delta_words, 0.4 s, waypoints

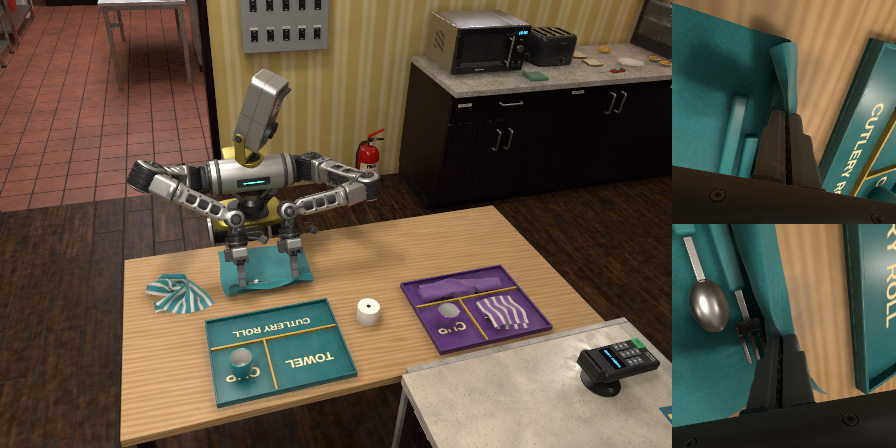R -249 1136 1240, 14 88 -46, 26 -48 -84, 2. L -85 1134 1291, 15 88 -46, 26 -48 -84, 1. Base. Camera 1178, 2 58 81, 100 -4 0

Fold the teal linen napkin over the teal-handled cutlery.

R left 6 down 8 away 20 tipnear 9 tipright 3 open 1 L left 6 down 8 away 21 tipnear 9 tipright 3 open 1
